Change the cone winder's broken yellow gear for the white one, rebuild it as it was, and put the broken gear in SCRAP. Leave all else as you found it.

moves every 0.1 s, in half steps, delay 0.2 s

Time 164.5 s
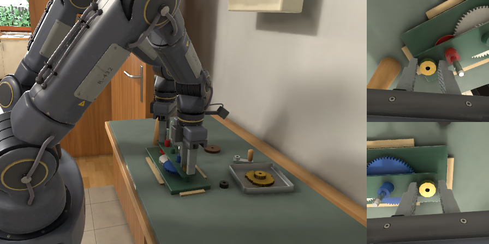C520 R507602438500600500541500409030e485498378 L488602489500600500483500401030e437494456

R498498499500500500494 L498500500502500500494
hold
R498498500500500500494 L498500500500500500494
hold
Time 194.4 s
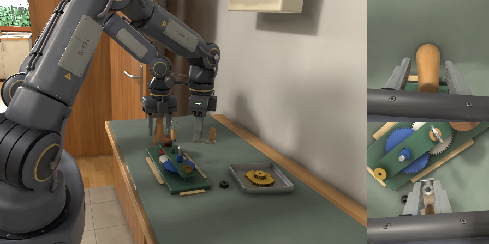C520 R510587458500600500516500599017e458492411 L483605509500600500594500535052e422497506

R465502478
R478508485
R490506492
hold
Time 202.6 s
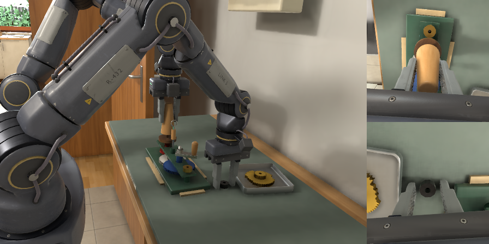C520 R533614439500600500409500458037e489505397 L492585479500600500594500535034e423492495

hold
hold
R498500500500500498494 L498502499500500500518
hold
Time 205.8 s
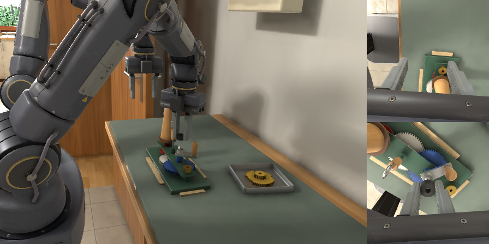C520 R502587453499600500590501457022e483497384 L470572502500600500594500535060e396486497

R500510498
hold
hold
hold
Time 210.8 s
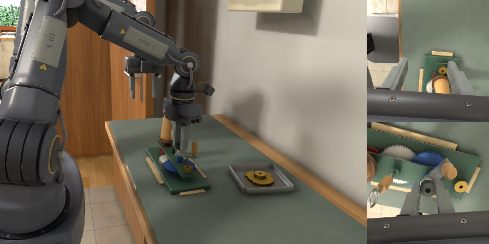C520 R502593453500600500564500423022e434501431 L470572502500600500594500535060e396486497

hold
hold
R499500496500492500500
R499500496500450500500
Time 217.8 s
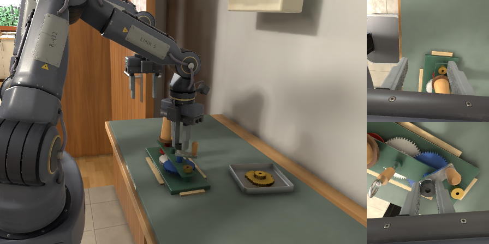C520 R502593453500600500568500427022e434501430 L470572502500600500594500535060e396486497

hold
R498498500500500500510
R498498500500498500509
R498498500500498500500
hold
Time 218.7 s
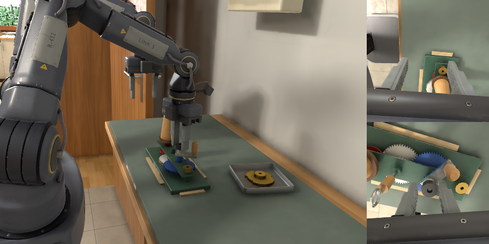C520 R502593453500600500574500433031e435500430 L470572502500600500594500535060e396486497

R500498498500378500500
R500498498500378500500
R500498498500374500500
R500498498500374500500
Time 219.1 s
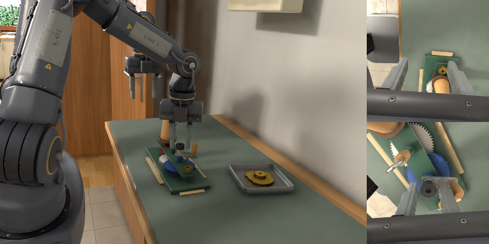C520 R502593453500600500599500513031e442494421 L470572502500600500594500535060e396486497

R500498498500378500500
R500498498500378502500
R499500496500376502500e537492466
R499500496500380500500
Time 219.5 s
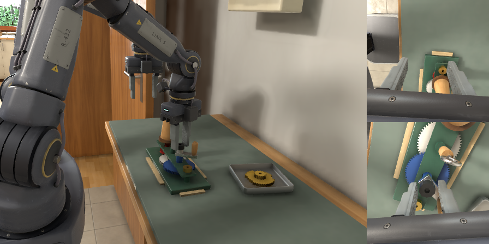C520 R502593453500600500550500587031e451491413 L470572502500600500594500535060e396486497

R498498499500378500500
R498498499500376500500
R500500498500378500500
R499500496500374500500
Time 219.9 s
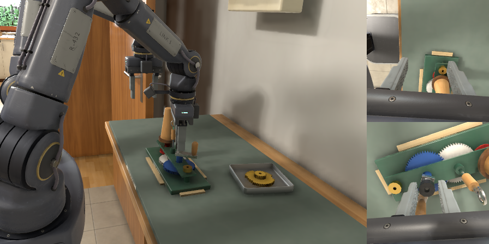C520 R502593453500600500465500594031e458490406 L470572502500600500594500535060e396486497

R500498498500378502500
R498498499500376502500
R498498499500376500500e528504479
R498498499500376500500
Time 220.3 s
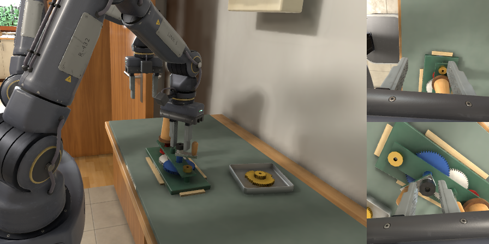C520 R502593453500600500405500530031e465490399 L470572502500600500594500535060e396486497

R498498499500378500500
R500500498502376500500
R499500496500378500500
R500498498500376500500
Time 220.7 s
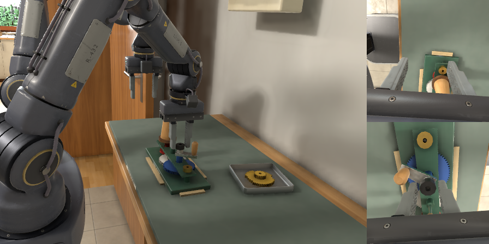C520 R502593453500600500417500444031e471492394 L470572502500600500594500535060e396486497

R500498498500374500500
R498500499500378500500e523510486
R498500499500380500500
R498500499500376500500
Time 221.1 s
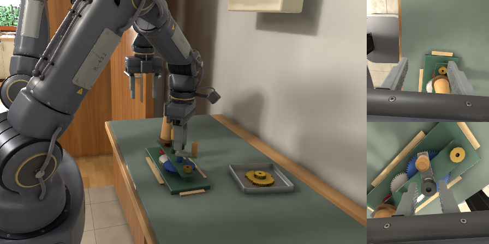C520 R502593453500600500491500400031e477494390 L470572502500600500594500535060e396486497

R500498498500386500494
R500498498500424500500
hold
hold
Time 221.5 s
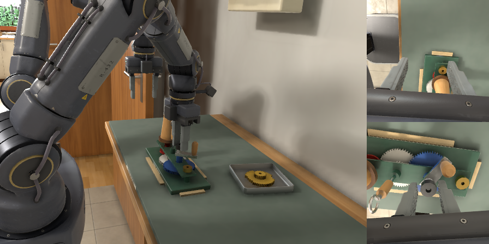C520 R502593453500600500563499422031e482496387 L470572502500600500594500535060e396486497

R498500499500500500494
hold
R498500499500500502494
hold
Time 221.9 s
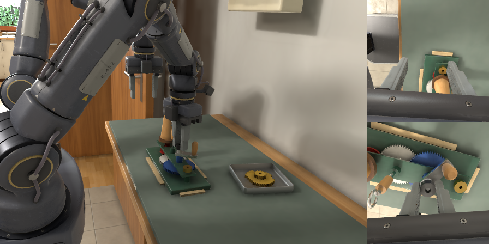C520 R502593453500600499564499424023e482497387 L470572502500600500594500535060e396486497

R498500499500510500500
R498500499500550500500
R498500499500594500500
R498500499500620500500
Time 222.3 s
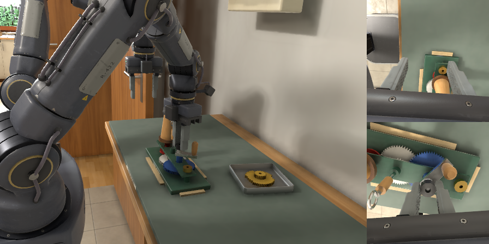C520 R502593453500600500553500415022e481496388 L470572502500600500594500535060e396486497

R498500500500624500500
R496500501500622500500e469486522
R496500501502624500500
R496500501500624500500
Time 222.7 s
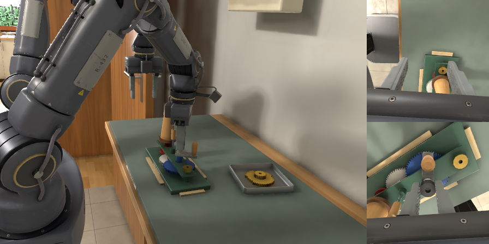C520 R502593453500600500468499405022e476493392 L470572502500600500594500535060e396486497

R496500501500624500500
R498500500500624500500
R498500500500622500500
R499500502500624500500
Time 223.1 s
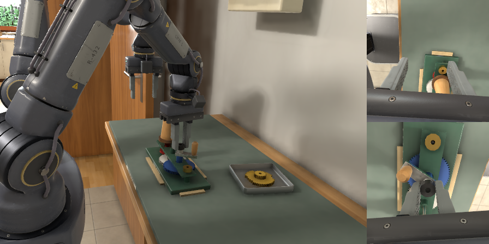C520 R502593452500600500406499466022e470491396 L470572502500600500594500535060e396486497

R499500502500626498500e465494532
R499500502500624498500
R499500502500624500500
R499500502500622500500
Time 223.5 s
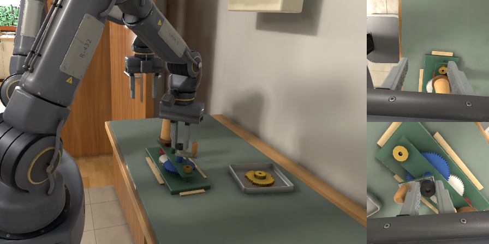C520 R502593452500600500415500552022e463490401 L470572502500600500594500535060e396486497

R499500502500624500500
R500500500500622500500e461504535
R500500500500624500500
R500500500500626500500
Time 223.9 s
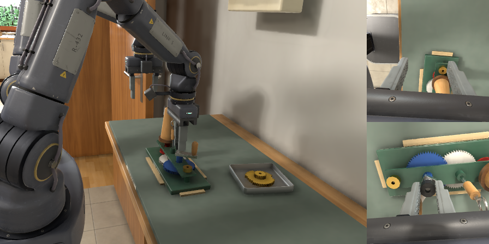C520 R502593453500600500486500599022e456490407 L470572502500600500594500535060e396486497

R500500500500624500500
R500500500500622498500
R500500500500624498500
R500500500502622500500
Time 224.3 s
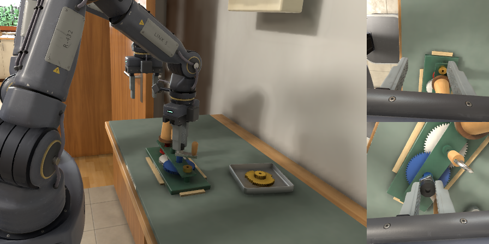C520 R502593453500600499577500564022e448492415 L470572502500600500594500535060e396486497

R500500500500626500500e458522546
R500500498500626498500
R498500499500624498500
R498500499500622500500
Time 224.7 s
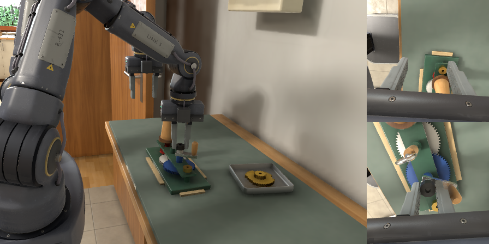C520 R502593453500600500600500490022e440496424 L470572502500600500594500535060e396486497

R498500499500618500500
R498500499500576500500
R498500499500532500494
hold
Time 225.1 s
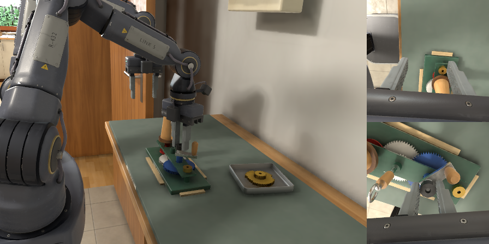C520 R502593453500600500567500425024e434501430 L470572502500600500594500535060e396486497

R495500497500502500494
hold
hold
hold
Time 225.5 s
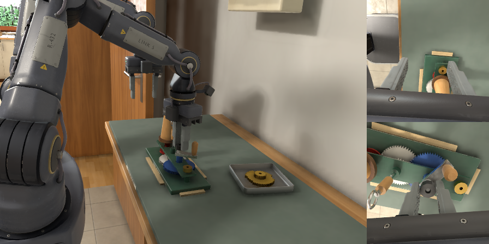C520 R502593453501600500564500423024e434501431 L470572502500600500594500535060e396486497

hold
hold
hold
R496500499499500502512
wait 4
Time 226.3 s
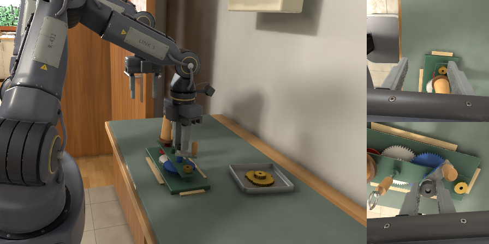C520 R502593453500600500564500423027e434501431 L470572502500600500594500535060e396486497

hold
R499486496
R499462496
R499434496
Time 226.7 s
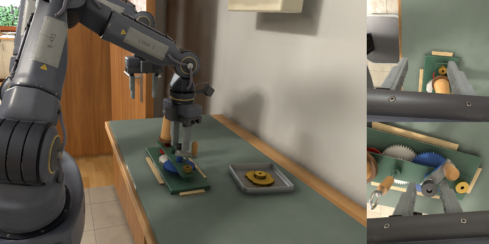C520 R502593453500600500564500423036e434501431 L470572502500600500594500535060e396486497

R499408496
R498404486500494500524e485474467
R499426465500482500500
R497450441500472500500
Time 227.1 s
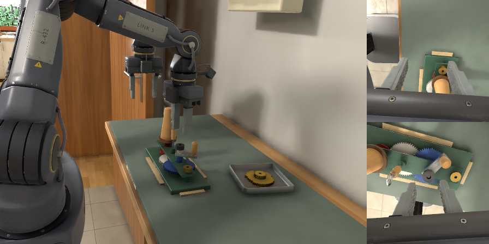C520 R502576452500600500565500424036e431496425 L470572502500600500594500535060e396486497

R498468418500466500500
R497480408500464500500
R497488406500466500500
R495498417500468500500
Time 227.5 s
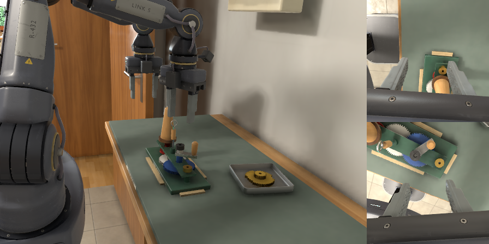C520 R501568437500600500581500441060e430488411 L470572502500600500594500535060e396486497

R496508429500472500500
R497516447498478500500
R498518468498484500500
R497516482500488500500
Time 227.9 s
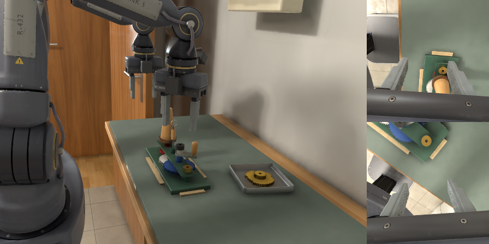C520 R501569422500600500591500459060e431484400 L470572502500600500594500535060e396486497

hold
hold
hold
hold
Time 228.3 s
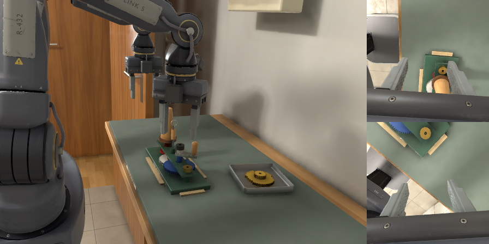C520 R500572420500600500593500464060e431483398 L470572502500600500594500535060e396486497

hold
hold
hold
hold
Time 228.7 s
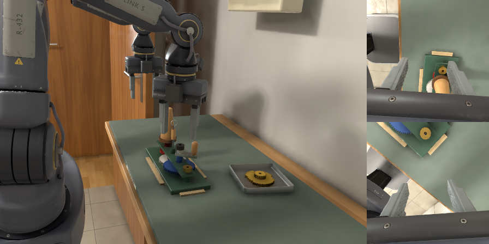C520 R500571420500600500593500464060e431483398 L470572502500600500594500535060e396486497

hold
hold
hold
hold
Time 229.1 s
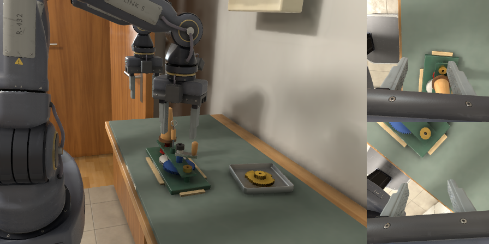C520 R500571420500600500593500464060e431483398 L470572502500600500594500535060e396486497

done
